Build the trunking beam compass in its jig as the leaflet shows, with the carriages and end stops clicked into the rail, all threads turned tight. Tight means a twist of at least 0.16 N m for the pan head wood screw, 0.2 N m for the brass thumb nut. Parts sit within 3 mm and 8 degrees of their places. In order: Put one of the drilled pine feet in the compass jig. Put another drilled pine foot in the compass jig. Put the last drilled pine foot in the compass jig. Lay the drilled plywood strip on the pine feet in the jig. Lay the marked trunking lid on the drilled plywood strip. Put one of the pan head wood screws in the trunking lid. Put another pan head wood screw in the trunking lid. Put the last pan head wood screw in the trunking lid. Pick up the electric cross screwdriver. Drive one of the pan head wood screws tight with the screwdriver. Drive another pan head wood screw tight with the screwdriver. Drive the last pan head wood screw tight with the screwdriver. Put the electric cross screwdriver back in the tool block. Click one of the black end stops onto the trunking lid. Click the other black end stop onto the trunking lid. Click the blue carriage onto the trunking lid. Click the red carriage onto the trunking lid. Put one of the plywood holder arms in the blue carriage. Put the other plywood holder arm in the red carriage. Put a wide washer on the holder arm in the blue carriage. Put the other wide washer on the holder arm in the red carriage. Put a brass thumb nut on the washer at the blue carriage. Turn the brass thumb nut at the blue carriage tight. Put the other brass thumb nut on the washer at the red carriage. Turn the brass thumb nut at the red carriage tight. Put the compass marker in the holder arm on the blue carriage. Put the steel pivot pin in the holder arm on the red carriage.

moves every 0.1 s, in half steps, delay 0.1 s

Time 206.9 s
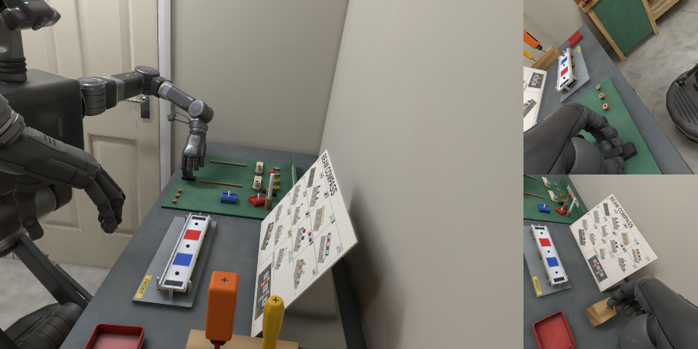C526 R444572349500600500585500553064t514507624i521586626m504587625r487587622l473589609e361565340 L451641533500600500504500600009t515466625i524442626m506441626r490460566l479461559e395579602

L500500500t501492497i499503498m500502498
Lt501487495i499505497m500504497r500500497l500500497
Lt502484494i499507497m499506497l501500497
L498496500t501486495r500500497
L498490500i498508498r500500497l501499498
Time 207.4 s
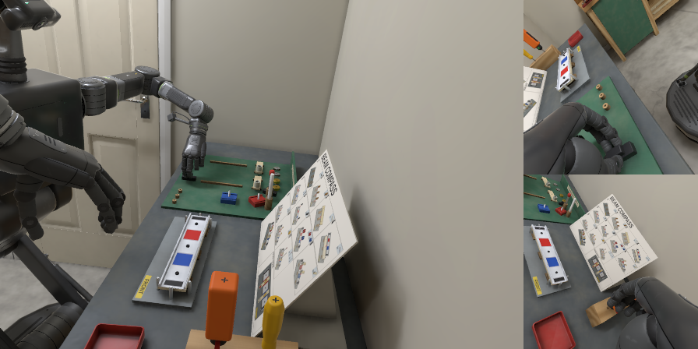C526 R444572349500600500585500553064t514507624i521586626m504587626r487587622l473589609e361565340 L451641533500600500504500600007t515464624i524442625m506441625r491460563l479461557e395579602

L500476500m500507498l500500498
L500460498r500500497l500500498
L502442488r500500497l500500498
L504428470
L506434442r499499498l500499498
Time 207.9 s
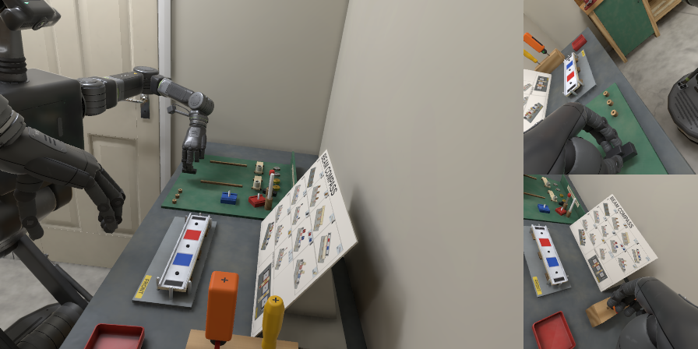C526 R444572349500600500585500553064t514507624i521586626m504587625r487587622l473589609e361565340 L451632532500600500504500600007t515464624i524442626m506441625r491460559l479460554e394579603

L510458414
L512484396
L514496390r500499499l500499499
L514498390e592494452
L514498390
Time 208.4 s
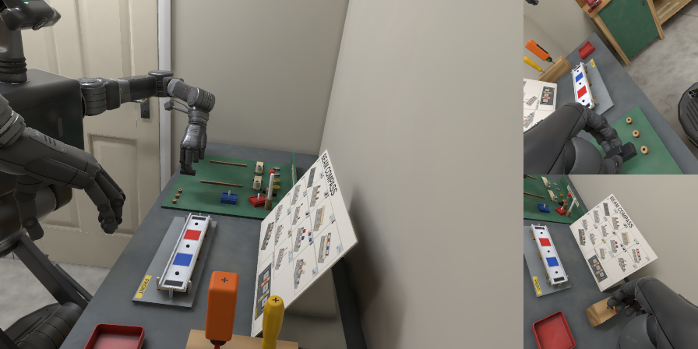C526 R444572349500600500585500553064t514507624i521586626m504587626r487587622l473589609e361565340 L454625505500600501505499600007t515464624i524442626m506441625r490459557l478459552e416579593

L512496392m499507497r500499499l500499499
L512500390
L512498390
L512498390t502487496r500499499e576490416
L512498390e570490410
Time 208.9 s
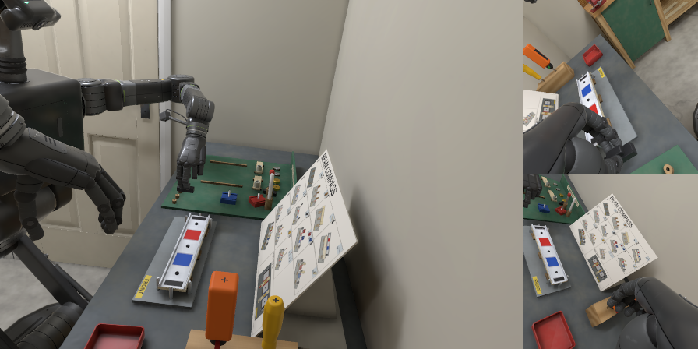C526 R444572348500600500585500553064t514507624i521586626m504587626r487587622l473589609e361565340 L457624477500600501505499600007t515464624i523442626m506442625r490458556l478458551e437577574

L512498390e564490404
L512498392e554490406
L512496392498502500500
L514498392
L514498392
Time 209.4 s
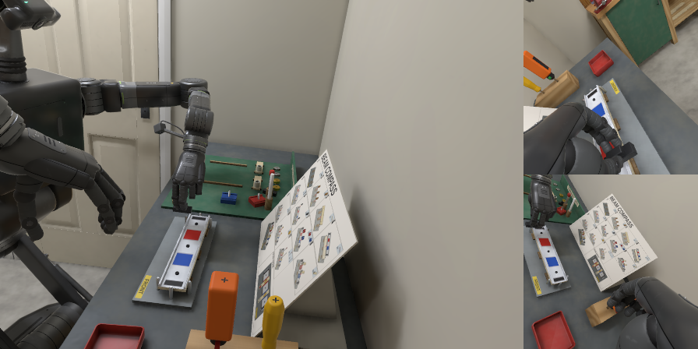C526 R444572348500600500585500553064t514507624i521586626m504587626r487587622l473589609e361565340 L461624448499600500506500600007t515465624i523442626m506442625r490457556l478458551e451575549

L514498392
L512498394e518492396
L512498392
L514496392
L514498392
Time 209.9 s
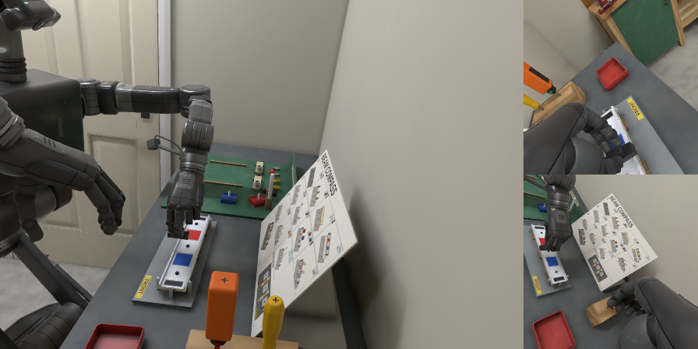C526 R444572348500600500585500553064t514507624i521586626m504587626r487587622l473589609e361565340 L463625423499600501506500600007t515465624i523442626m506442625r490457556l478458551e455574526

L514500398
L512504408
L510512424
L506522448e482512438
L504528478
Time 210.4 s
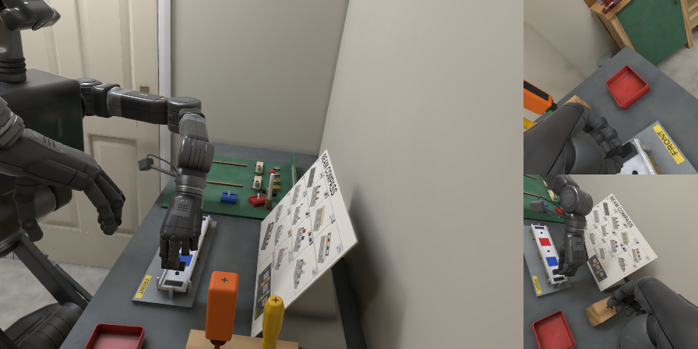C526 R444572348500600500585500553064t514507624i521586626m504587626r487587622l473589609e361565340 L466627398499600501506500600007t515465624i523442626m506442625r490457556l478458551e452578499

L504524498
hold
hold
Lt500487496
L498498502
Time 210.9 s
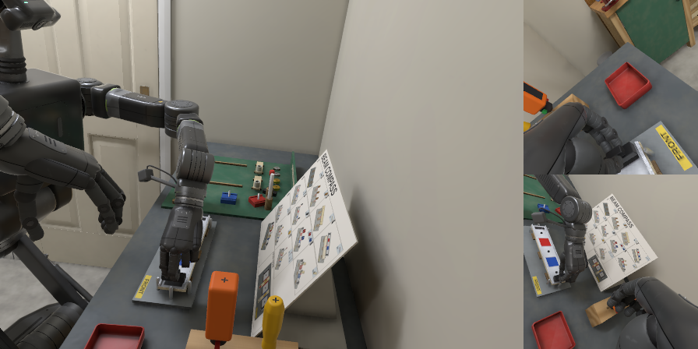C526 R444572348500600500585500553064t514507624i521586626m504587626r487587622l473589609e361565340 L467631397499600500505500600007t515465624i523443626m506442625r490457556l478458551e450580496

hold
hold
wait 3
L498496506
hold
hold
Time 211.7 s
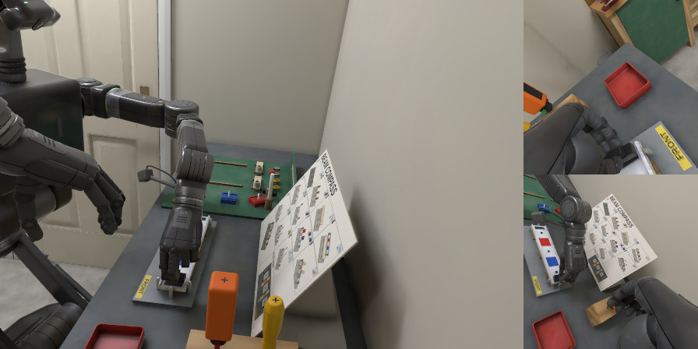C526 R444572348500600500585500553064t514507624i521586626m504587626r487587622l473589609e361565340 L467631397499600500505500600007t514465624i523443626m506442625r490457556l478458551e451580496

hold
L502502504498492508500t502484495i499508497m500508496
L504506506496486516500t503477491i498512495m500511494
L504508508496488514500t503476491
L500508506t503475490i498513495m499512494
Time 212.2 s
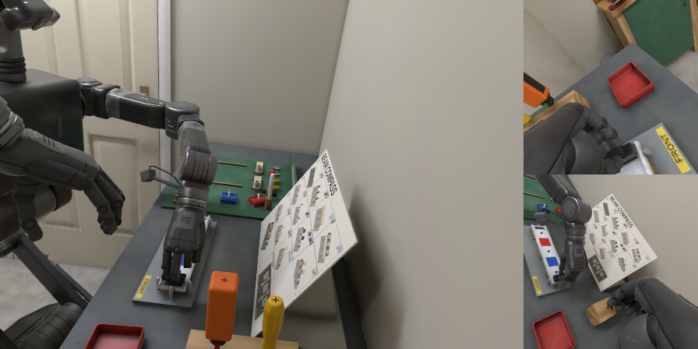C526 R444572348500600500585500553064t514507624i521586626m504587626r487587622l473589609e361565340 L467632397493600498499502600006t514464624i524443625m506442625r490457556l478458551e451581497

L500504502
L502500500
L500500502500500494500
L496502504498500488500
L494502504498500484500
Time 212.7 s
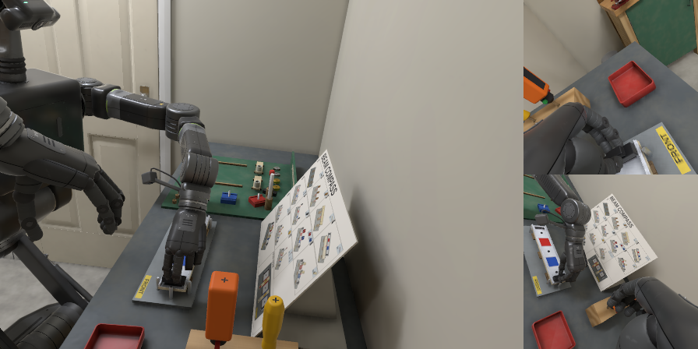C526 R444572348500600500585500553064t514507624i521586626m504587626r487587622l473589609e361565340 L467633397494600498498502600006t514464624i525444625m506442625r490457556l478458551e451582497

L494502504500500486500
L496506504500500492500
L496512502
L498518504
L498522504
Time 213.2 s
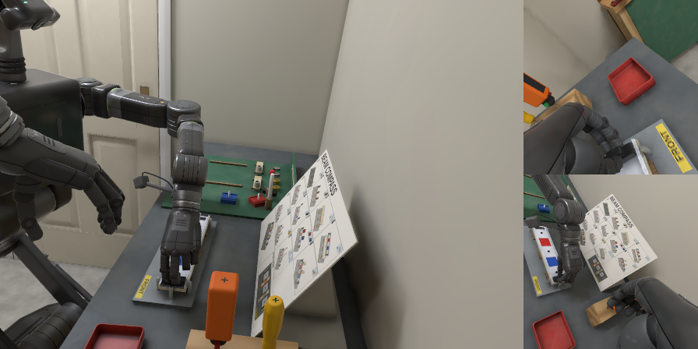C526 R444572348500600500585500553064t514507624i521586626m504587626r487587622l473589609e361565340 L467634397502600496498504600006t514464624i525444625m506442625r490457556l478458551e451581499

L498524504
L498526504
Lt504474489m500511495
L498522504
L498508504e500496498
L498494504
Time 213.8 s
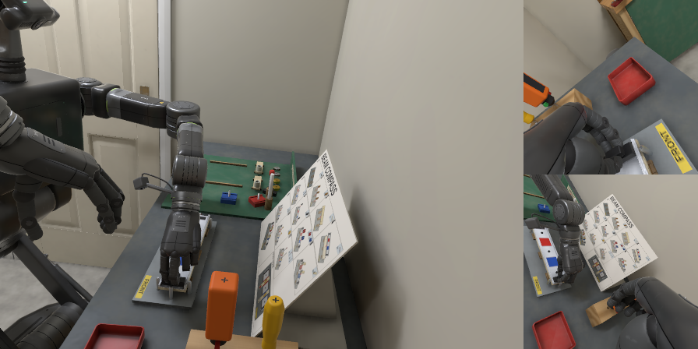C526 R443572349500600500585500553064t514507624i521586626m504587625r487587622l473589609e361565340 L467635397502600496498504600006t514464624i525444625m506442625r490457556l478458551e451582499

L498492504
hold
hold
L498494504
hold
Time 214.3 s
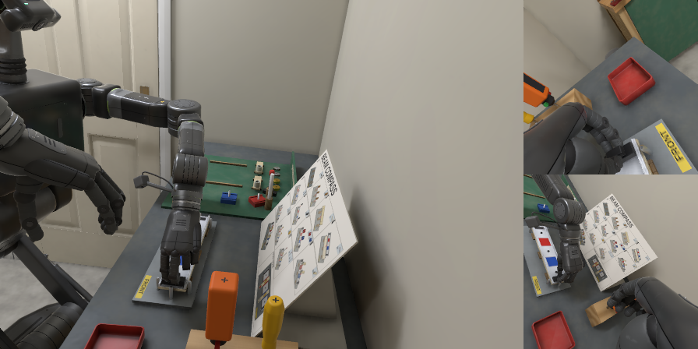C526 R444572348500600500585500553064t514507624i521586626m504587626r487587622l473589609e361565340 L467634397502600497499503600006t515464624i525444625m506442625r490457556l478458551e452580499

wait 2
L498500502t501487496i498506498m499506498
L498502502t500501500i500501500m500501500
Li500499500m500499500
L498498504t500501500i500498500m500498500
Lt500501500i500498500m500498500
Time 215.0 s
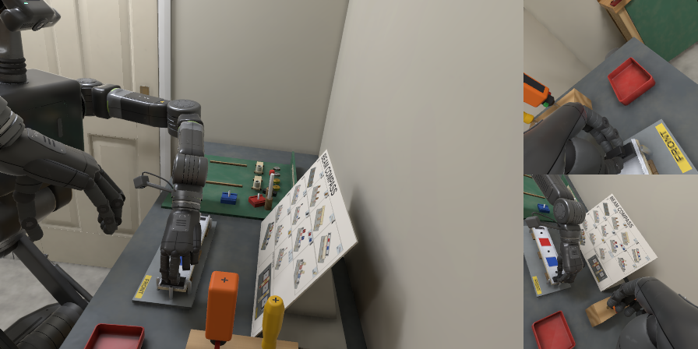C526 R444572348500600500585500553064t514507624i521586626m504587626r487587622l473589609e361565340 L467634397502600497499503600009t514466625i525443626m506441626r490457556l478458551e452580499

L498496504t500502500i500497500m500497500
Lt500506500i500492500m500494500r500500503l500502503
L498492502i499494500r500501503l500501503
L498488502t501503500m500497500r500502507l501502506
L498482502r500501504l501501503
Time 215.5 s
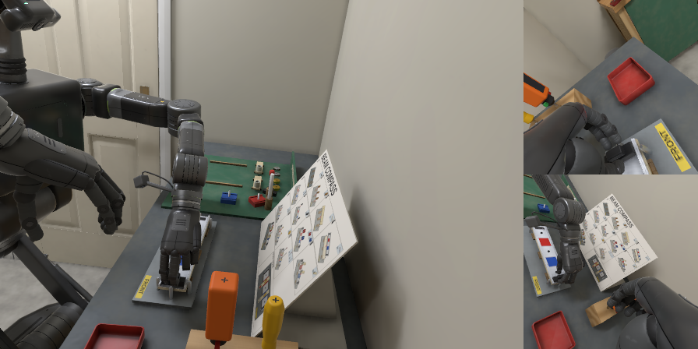C526 R444572348500600500585500553064t514507624i521586626m504587625r487587622l473589609e361565340 L467634398502600497499503600021t514471625i525435626m506435626r490458558l478459553e452580499

L498478502r500501503l500500502
L500476502r500500502l500500502
L500482502
Lr500500502
Lr500500502l500500501
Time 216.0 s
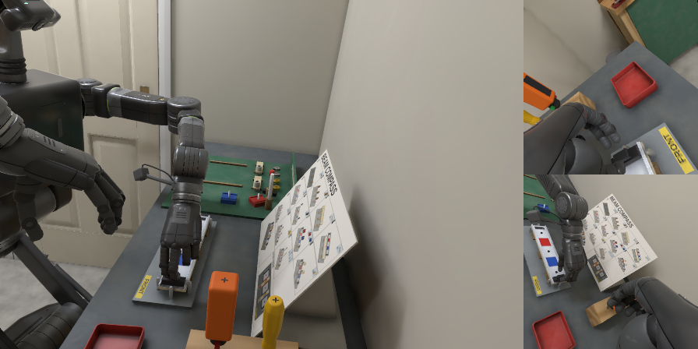C526 R444572348500600500585500553064t514507624i521586626m504587626r487587622l473589609e361565340 L467629397502600497499503600022t515472624i524434626m506434626r490459564l478460558e452578499

Ll500500501
Lr500500502
Lt500501500i499498500m500501499
Lt500510502i499488502m499509494
Lt500524502i496474502m499521476
Lt500534499i496467499m500522459l501501501
Lt500531497i493473496m501511463
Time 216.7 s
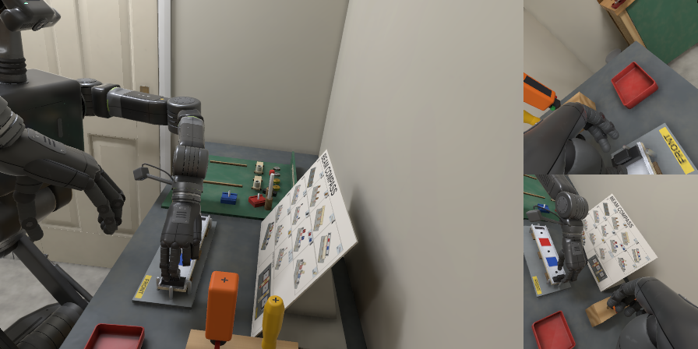C526 R444572348500600500585500553064t514507624i521586626m504587626r487587622l473589609e361565340 L467629397502600497499503600039t515487627i522415629m505451609r490459566l478460559e452578499

Li494485496m501501476
Lm500499489
hold
Lm500500497
hold
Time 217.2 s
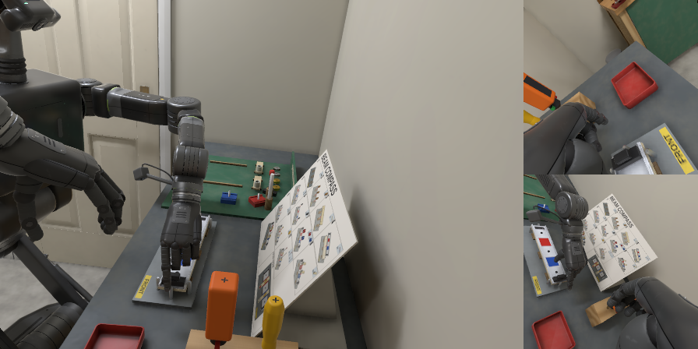C526 R444572348500600500585500553064t514507624i521586626m504587626r487587622l473589609e361565340 L467629397502600497499503600071t515512623i515394624m506457575r490459566l479461560e452578499

hold
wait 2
L498474504500496500500t500493502i500508502
L498448504500490500500t500487502i500514502
L502420508500484498500t500485501i500516501e498446504
L506408520500482500500t500489500i500512500e498436514
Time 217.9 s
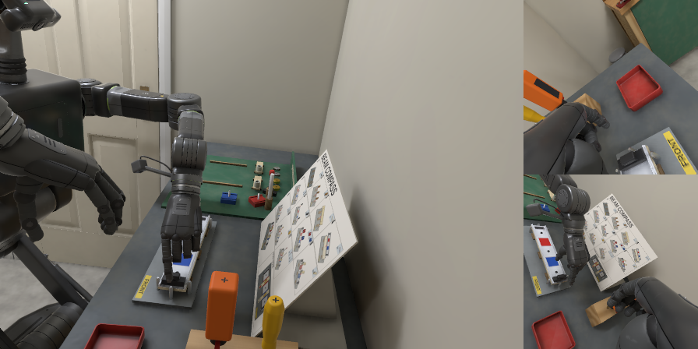C526 R444572348500600500585500553064t514507624i521586626m504587626r487587622l473589609e361565340 L467623398502600497494503600057t515503625i515405626m506456574r490459566l479461560e452575500

L518418548500480500500t500492499i500510499e502440542
L532440578500476500500t500490500i500512500
L542468598500476500500t500488500i500512500
L544486606502478502500t500488500i500510500
L546498608502478502500t500490500i500505500
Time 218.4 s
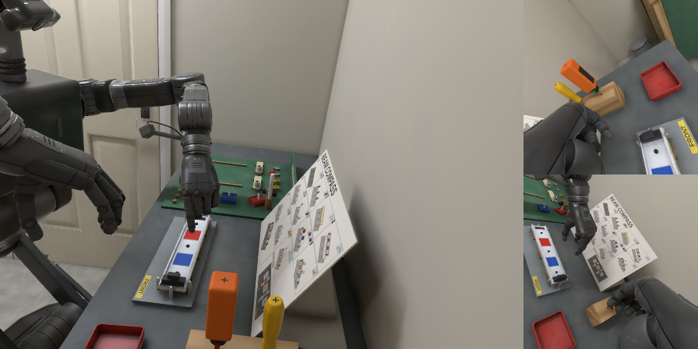C526 R444572348500600500585500553064t514507624i521586626m504587626r487587622l473589609e361565340 L475608417502600498473503596029t515485625i515425625m506456574r490459566l479461560e453563518

L544498606502478502500t500500499i500503500e498494584
L544498606500476500500t501493499i501512498m500500498r500500498l500500498e492492588
L544496606500476500500t500498500i500501500m500501500r499500500l500500499e488494584
L544500606502478500500t500493499i500505499m500500499r500500499e486502578
L546498608502478500500t499500501i499495501m500500501r500500501l500500501e484504574
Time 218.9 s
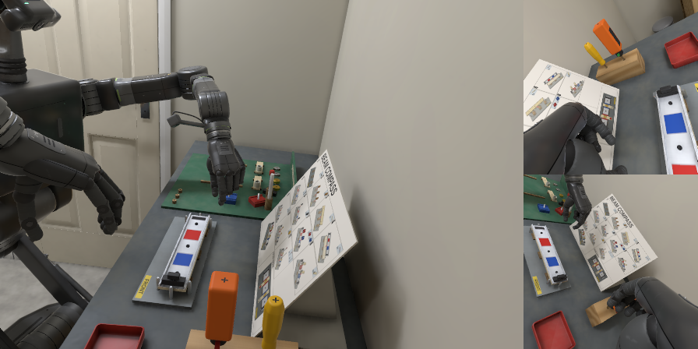C526 R444572348500600500585500553064t514507624i521586626m504587626r487587622l473589609e361565340 L486608440502600498456502590018t515478624i516432625m506457573r490460566l479461559e452562536

L546500608500478502500e480506570
L546498608500476502500e478506568
L544498606500476502500t500501500e476508564
L544498604502478500500i500499500e476506556
L546496608502478500500e474504554
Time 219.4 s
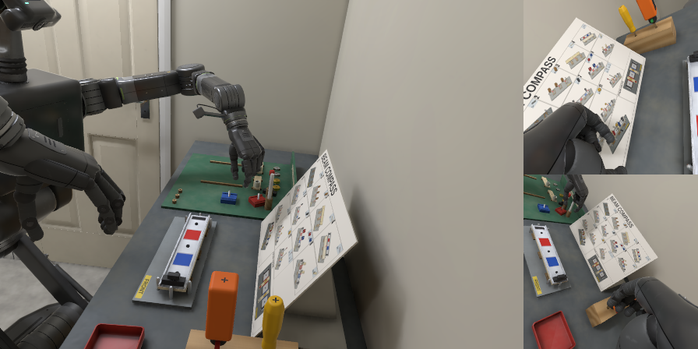C526 R444572348500600500585500553064t514507624i521586626m504587626r487587622l473589609e361565340 L498608467501600499438502579020t515478625i515429625m506457574r490460566l479461559e447563555

L546496606502478500500
L546498608500476500500
L544500604500476500500
L546498608500476500500
L546498604500478500500e480504528
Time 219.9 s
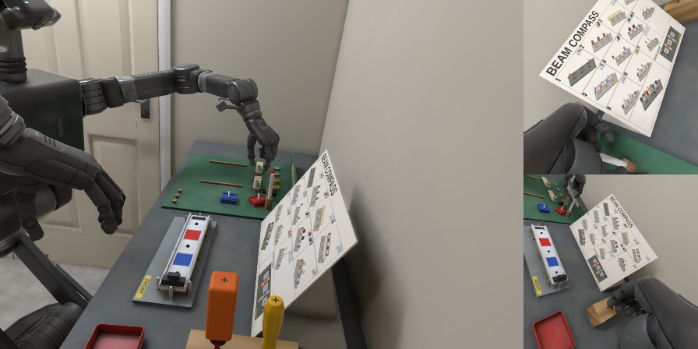C526 R444572348500600500585500553064t514507624i521586626m504587625r487587622l473589609e361565340 L512608497501600500422501563021t515478625i515428625m506457574r490460566l479461559e440566570

L544504606502478500500
L542514600502478500500
L532544580500478502500
L524570556500478500500
L512582528500480500500
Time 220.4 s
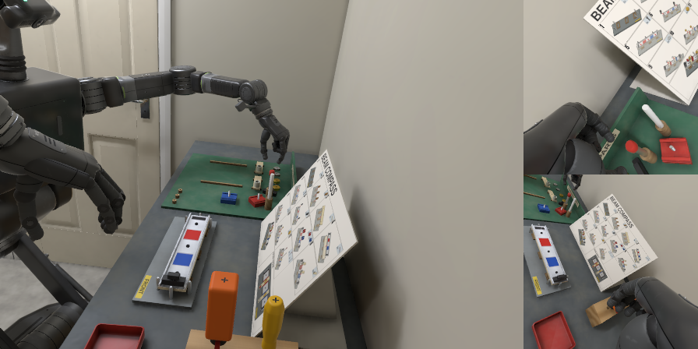C526 R444572349500600500585500553064t514507624i521586626m504587626r487587622l473589609e361565340 L522616519500600500412500547021t515478625i515428625m506457574r490460566l479461559e436570575

L504576512500484500500e498516504
L498558502500490500500
L496538498502494498500
L498518498
hold
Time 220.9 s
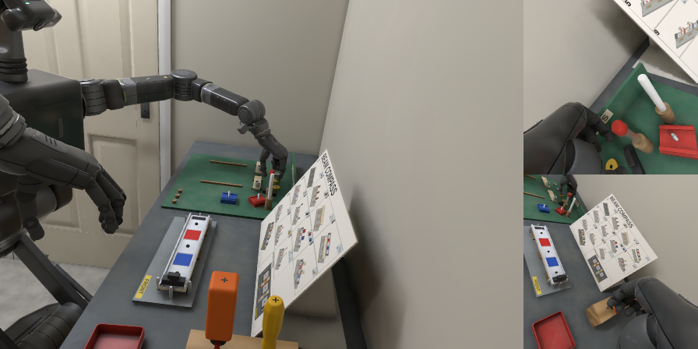C526 R444572349500600500585500553064t514507624i521586626m504587626r487587622l473589609e361565340 L523630520500600501408500539021t515478625i515428625m506457574r490460566l479461559e436573575

hold
L498498500
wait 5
L498496498
hold
hold
hold
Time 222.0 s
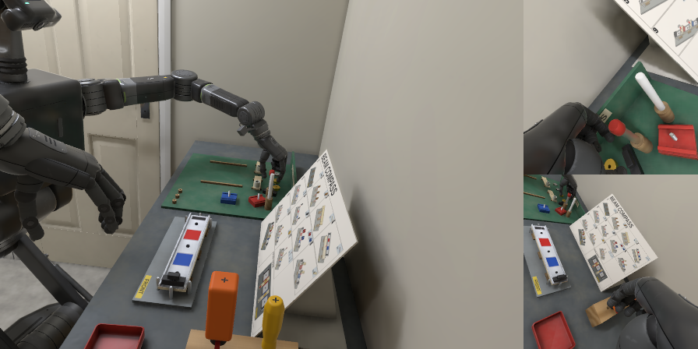C526 R444572349500600500585500553064t514507624i521586626m504587626r487587622l473589609e361565340 L523630520500600501408500539021t515478625i515428625m506457574r490460566l479461559e437573575

L498512502
L498526502498502500500
L498536502
L498536500
L498532500
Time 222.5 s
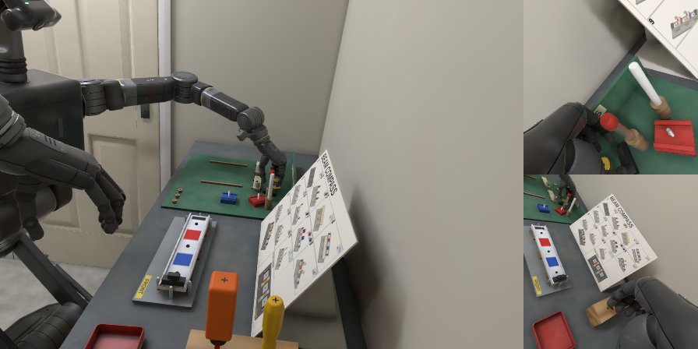C526 R444572349500600500585500553064t514507624i521586626m504587626r487587622l473589609e361565340 L523636520500600500408500539021t515478625i515428625m506457574r490460566l479461559e437575575

L498524500
hold
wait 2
Lt500496500i500503500
Lt500494500i500505500
hold
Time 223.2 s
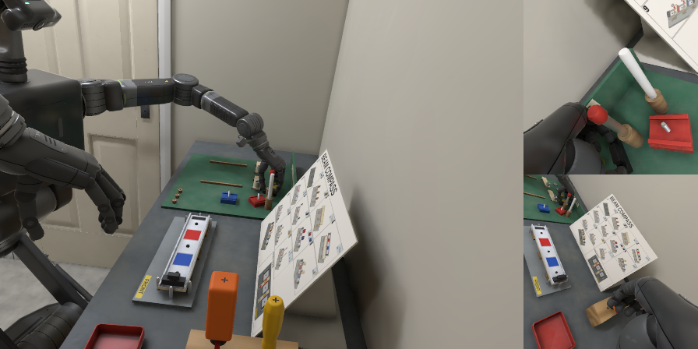C526 R444572349500600500585500553064t514507624i521586626m504587626r487587622l473589609e361565340 L523640520500600500408500540020t515478625i515429625m506457574r490460566l479461559e437577575

Lt500495500i500505500
Lt500495500i500505500
Lt500495500i500505500
Lt500496499i500505499r500500499
Lt501490497i501510497m500500497r500500497l500500498
Lt501486495i502514495l501500497
L498494500m500500497r500500497
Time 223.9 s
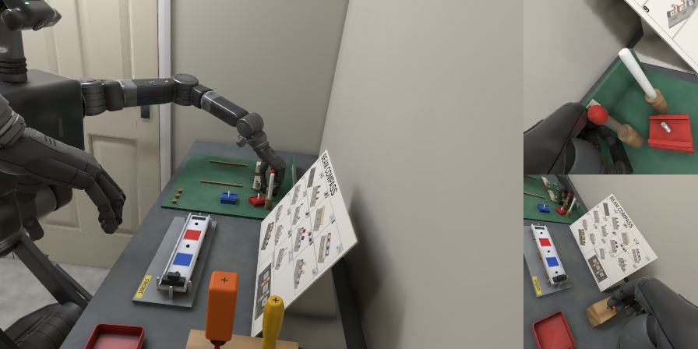C526 R444572349500600500585500553064t514507624i521586626m504587626r487587622l473589609e361565340 L523640520500600500408500540010t515471625i515435626m506456572r490460565l479461558e437577575

L498484500t501484496i502515496m500500497r500500497l501499497
L498464500m500500497r500500497
L498446500m500500497r500500497l500500498
L498420500500496500500m500500497r500500497l500500498e496470502
L496402500500494502500e496460500
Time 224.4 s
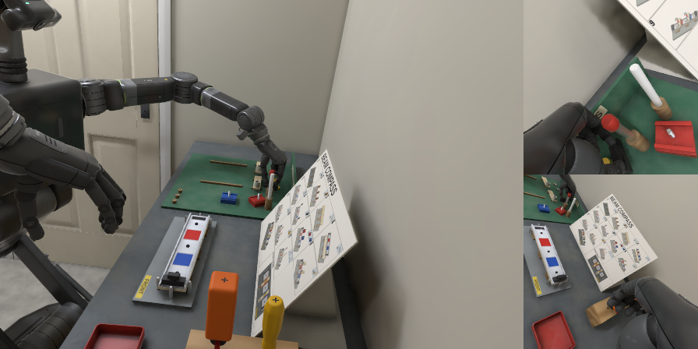C526 R444572349500600500585500553064t514507624i521586626m504587626r487587622l473589609e361565340 L523632520500600500408500539010t515470625i515435626m506456568r490460560l479460554e437576575

L490390492500492500500m500500497r500499497l500499498
L480396478500490500500
L458420454500490500500m500500497l500499498
L440450434500490502500m500499498r499499499
L426478420502490502500
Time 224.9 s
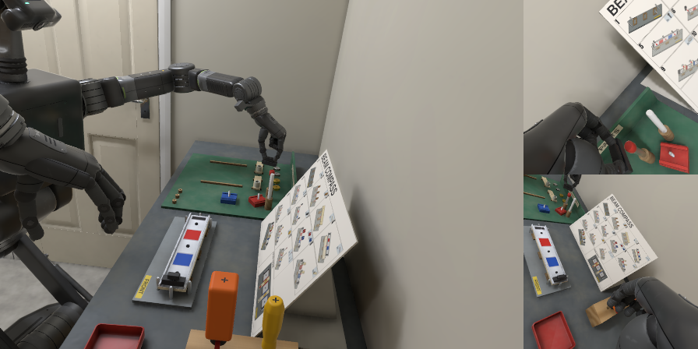C526 R444572349500600500585500553064t514507624i521586626m504587626r487587622l473589609e361565340 L517609514500600499405500532010t515470625i515435626m507456564r491459557l479459552e436567575

L422490414502490500500e508478484
L422498414500490500500r500498499l500499500e512476478
L420498414500490500500
L420498414500490502500
L422498414500490502500
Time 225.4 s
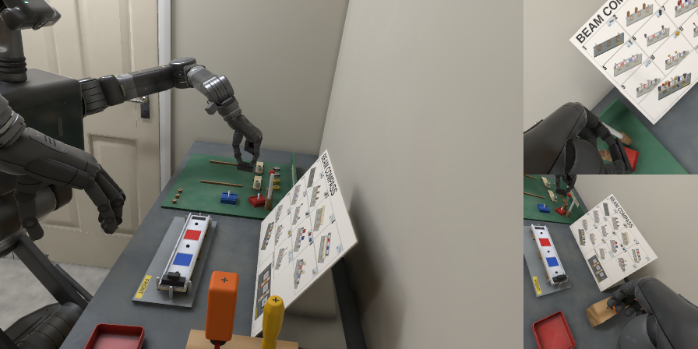C526 R444572348500600500585500553064t514507624i521586626m504587626r487587622l473589609e361565340 L497607492501600500403500523010t515470625i515435626m507455563r490457556l478458551e438561571

L422498414500490500500
L422500416500490500500e528470434
L422504416498490500500
L426514420500490502500
L440542434500490502500
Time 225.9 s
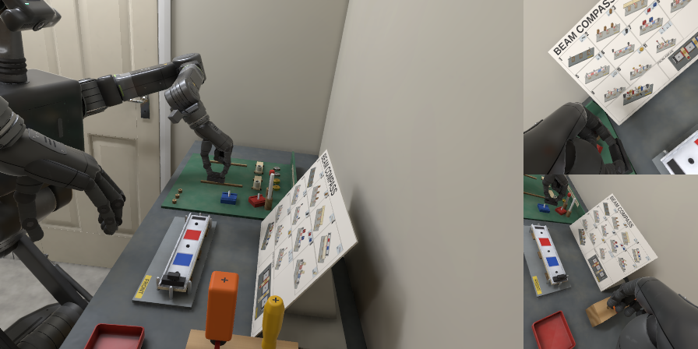C526 R444572348500600500585500553064t514507624i521586626m504587626r487587622l473589609e361566340 L478608470500600500401501514010t515470625i515435626m507455563r490457556l478458551e445556556

L456570454500490502500
L476584480498490500500e520528458
L490576496498492500500
L498560504
L498542502
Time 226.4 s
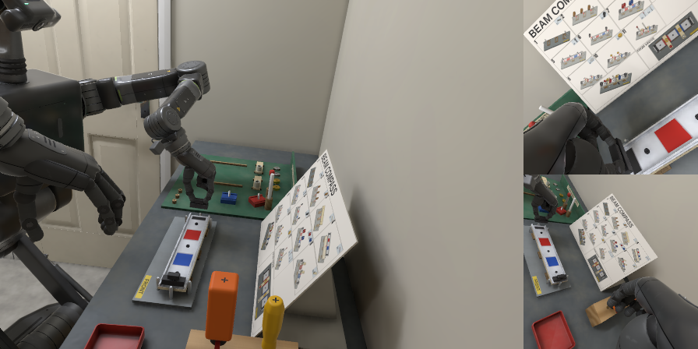C526 R444572348500600500585500553064t514507624i521586626m504587626r487587622l473589609e361566340 L470626462500600500400500506010t515470625i515435626m507455563r490457556l478458551e451560542

L498520502500500500500
L498506502
hold
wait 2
L500498502
hold
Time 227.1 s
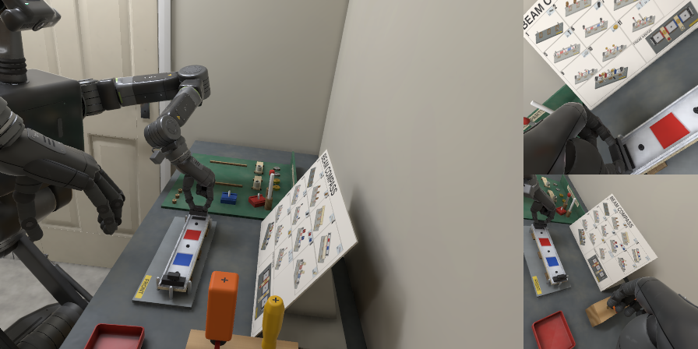C526 R444572348500600500585500553064t514507624i521586626m504587626r487587622l473589609e361566340 L470630462500600500400500506010t515470625i515435626m507455563r490457556l478458551e452563541

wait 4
L500498504
hold
hold
hold
L500502502498500508500t501483494i503518494
L502506502498502516500
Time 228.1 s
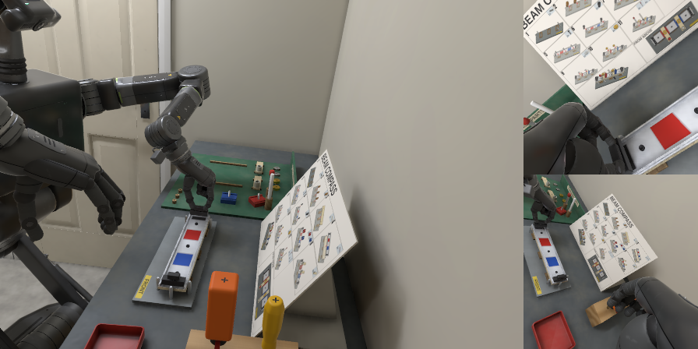C526 R444572348500600500585500553064t514507624i521586626m504587626r487587622l473589609e361566340 L470630462500600500400500506010t515470625i515435626m507455563r490457556l478458551e452563541

L504508502498502514500
L502506502t502482495
L502502502
L502500502
L500500502500500494500
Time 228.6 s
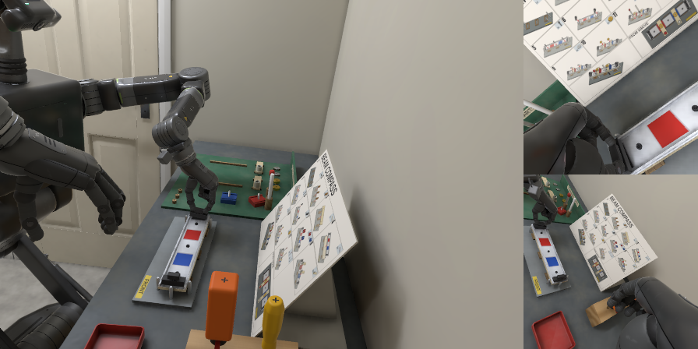C526 R444572348500600500585500553064t514507624i521586626m504587626r487587622l473589609e361566340 L471632462492600499401492507010t514471624i515435625m507455563r490457556l478458551e452565542

L494502504500500488500
L492504504500500484500
L492504502498500486500
L494508502498500492500
L496512502
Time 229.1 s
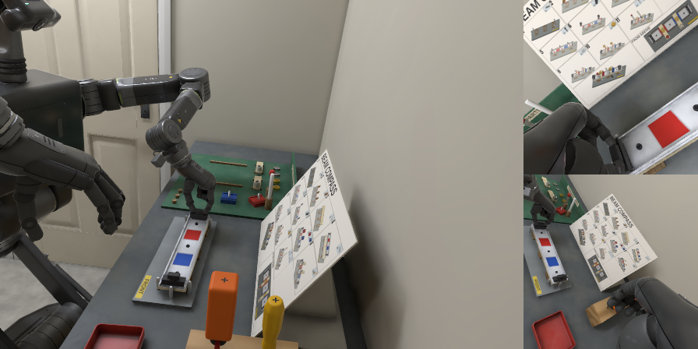C526 R444572348500600500585500553064t514507624i521586626m504587625r487587622l473589609e361566340 L470633462501600498400501507010t514471624i515435625m507455563r490457556l478458551e452565542

L498516502e502504494
L498520504e502506494
L498522504e502508494
L498526504
hold
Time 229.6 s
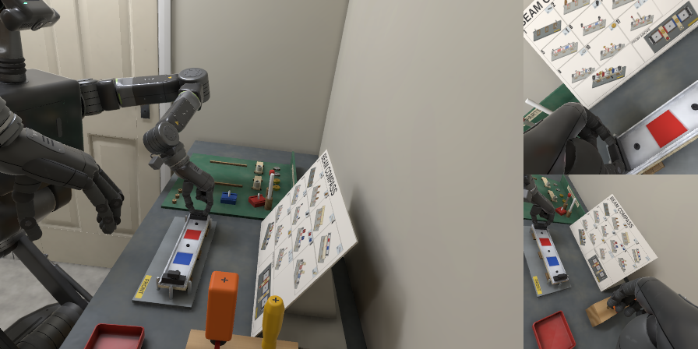C526 R443572348500600500585500553064t514507624i521586626m504587626r487587622l473589609e361565340 L470634462503600498400503507010t514470624i515435625m507455563r490457556l478458551e452566541

L498522504
L498508504
L498492504
L498490504502500500500
hold
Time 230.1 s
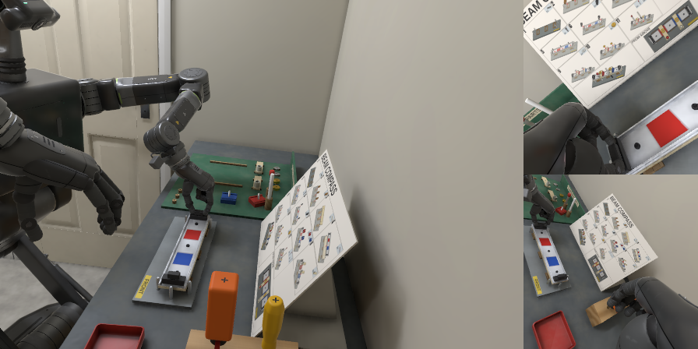C526 R444572348500600500585500553064t514507624i521586626m504587626r487587622l473589609e361565340 L470633462502600498400502507010t514470624i515435625m507455563r490457556l478458551e452565541

hold
hold
hold
L500496502
hold
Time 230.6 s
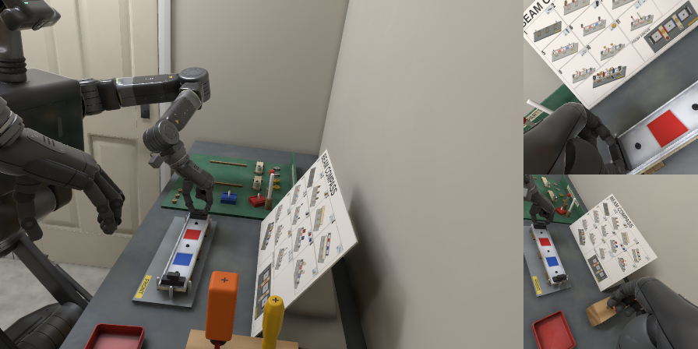C526 R444572348500600500585500553064t514507624i521586626m504587625r487587622l473589609e361565340 L470633462502600499400502507010t515470624i515435625m507455563r490457556l478458551e452565541

hold
L498500502t501486496i502513496
L498502502t500495499i500505499
Lt500501500i500499500
L500498504t500502500i500499500
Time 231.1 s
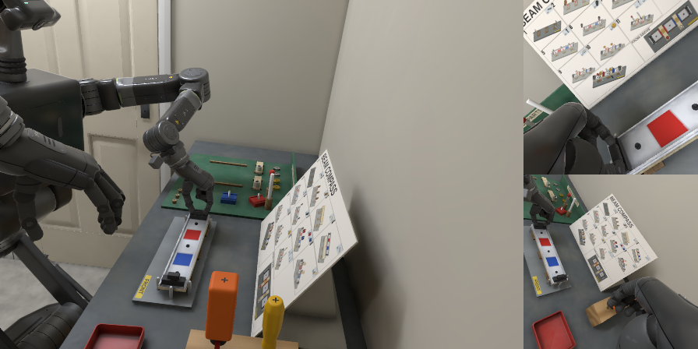C526 R444572348500600500585500553064t514507624i521586626m504587626r487587622l473589609e361565340 L470633462502600499400502507011t514471625i515434626m507455563r490457556l478458551e452565541

L500496504t500502500i500499500
L498494502t500502500i500498500
L498488502t500506500i500495500m500500502r500501501l500501501
L498480502t500506500i500494500m500501506r500500503l500500503
L500476502i500497500m500500506r500501504l501502505
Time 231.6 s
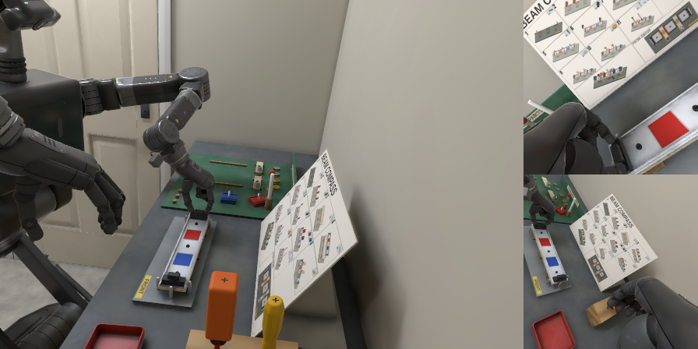C526 R444572348500600500585500553064t514507624i521586626m504587625r487587622l473589609e361565340 L470632462502600499400502507018t514476625i515429626m506455564r490457556l478459552e452565541

L498476502m500500506r500502507l500501503
L498484502m500500505l501502505
L498492502m500500502r500500503
Lm500500502r500500502l501501503
Lm500500502r500500502
